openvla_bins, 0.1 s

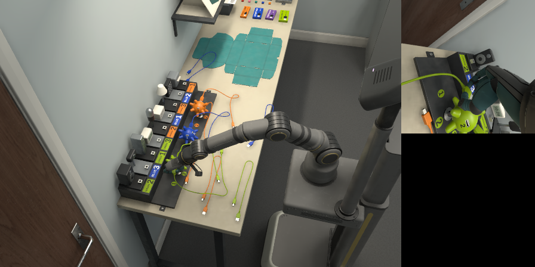R -114 163 1683, -3 42 91, -99 10 -8, 5, tips 15 26 91, 15 50 91, 5 37 53. Base. Camera 1491, -7 -64 -77

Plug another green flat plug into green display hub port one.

128 128 128 128 128 128 0 128 128 128 128 128 128 128 128 128 128 128 128
